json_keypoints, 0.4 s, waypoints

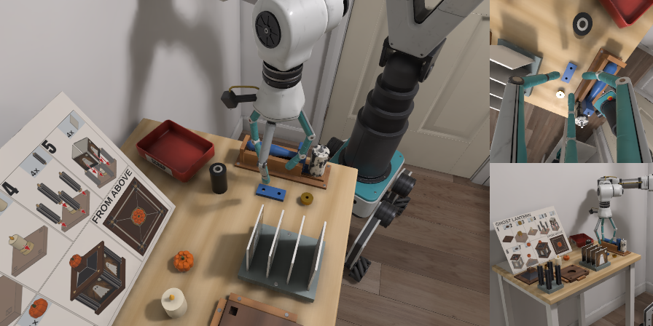R 573 -53 80, 4 2 -100, -96 -29 -5, 53, tips 0 -34 200, 27 16 199, -28 16 199. Base. Camera 934 174 598, -49 -41 -77, -64 77 0
{"arm": {"points": [568.3, -56.1, 200.1, 607.8, -42.8, 81.9, 538.4, -63.8, 78.6], "thumb": [0.0, -33.9, 199.9], "index": [27.3, 16.5, 199.0], "middle": [-27.9, 16.2, 199.2]}, "base": [0.0, 0.0, 0.000]}

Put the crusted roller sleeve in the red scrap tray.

{"arm": {"points": [481.4, -30.0, 245.5, 543.3, -18.4, 137.0, 471.8, -16.1, 121.2], "thumb": [0.0, -33.4, 200.0], "index": [28.5, 16.5, 199.8], "middle": [-28.7, 16.6, 199.3]}, "base": [0.1, -0.1, 0.000]}
